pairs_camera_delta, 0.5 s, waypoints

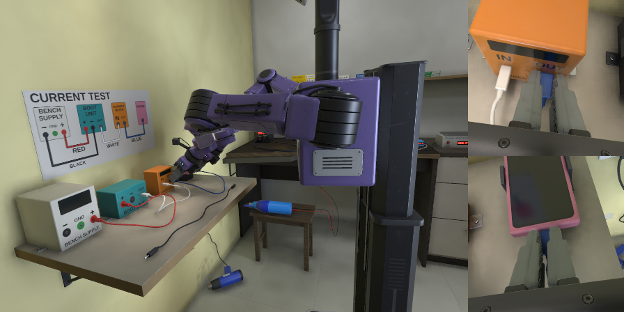R -165 53 1182, -61 64 46, 42 -23 88, 11. L -241 87 1059, -64 64 43, 38 -23 90, 15. Base. Camera 360, -7 -97 -22

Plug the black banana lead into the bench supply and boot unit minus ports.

R: position x=+4 y=-7 z=-4 rotation rx=-0.4 ry=+0.1 rz=-0.2 grip=+10 | L: position x=+3 y=-6 z=-4 rotation rx=+0.0 ry=+0.0 rz=-0.1 grip=+10 | base forward=+0 left=+0 turn_left=+0.0
